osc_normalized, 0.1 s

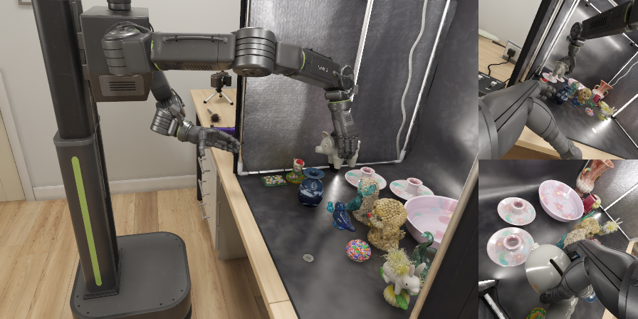R 658 -278 894, 0 34 -94, 25 -91 -33, 67, tips 12 -1 105, 18 81 105, 3 77 105, -11 73 102, -23 76 91. L 304 -247 892, 32 -90 -29, -94 -34 0, 81, tips 12 18 99, 18 -98 100, 3 -98 101, -11 -98 98, -24 -96 80. Camera 132 -1100 1322, 23 86 -47, 97 -23 5

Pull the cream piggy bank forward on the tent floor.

[-0.030, -0.005, 0.074, -0.001, -0.001, 0.063, -0.30, 0.000, 0.000, 0.000, 0.000, 0.000, 0.000, 0.000, 0.000, 0.000, 0.000, 0.000, 0.000, 0.000, 0.000, 0.000, 0.000, 0.000, 0.000, 0.000, 0.000, 0.000, -1.00, 0.000, 0.000, 0.000, 0.000, 0.000, 0.000, 0.000, 0.000, 0.000, 0.000, 0.000, 0.000, 0.000, 0.000, 0.000]
